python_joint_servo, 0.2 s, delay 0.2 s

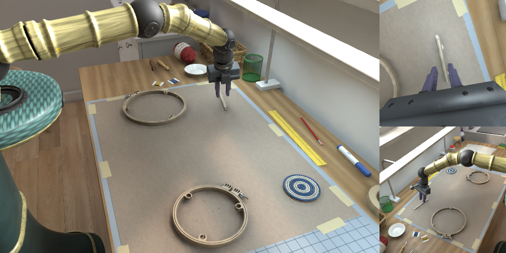R joints -4 79 21 43 -16 51 -62, 747 167 801, 12 16 -98, 97 -21 8, 26. Torso joints 693. Camera 270 -787 1394, 28 77 -58, 94 -34 0
arm.servo_j([-0.076, 1.378, 0.368, 0.758, -0.279, 0.896, -1.075])
arm.gripper.move(0.026)
torso.move(0.693)

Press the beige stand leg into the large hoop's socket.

arm.servo_j([-0.097, 1.460, 0.363, 0.662, -0.277, 0.904, -1.075])
